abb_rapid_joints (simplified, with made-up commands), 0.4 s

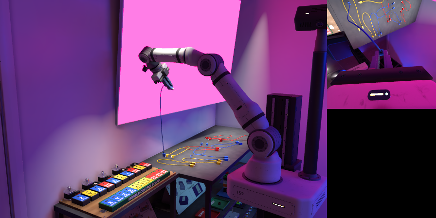R joints 85 34 55 -39 104 -5, -28 -585 489, -62 18 -76, -78 -14 61, 11. Torso joints 557. Base. Camera 1239 469 654, -74 -65 -18, -66 75 0
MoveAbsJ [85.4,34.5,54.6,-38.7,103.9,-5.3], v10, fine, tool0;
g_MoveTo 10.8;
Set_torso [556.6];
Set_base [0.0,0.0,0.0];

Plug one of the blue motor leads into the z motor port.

g_MoveTo 0.0;
Set_base [6.1,0.0,0.0];
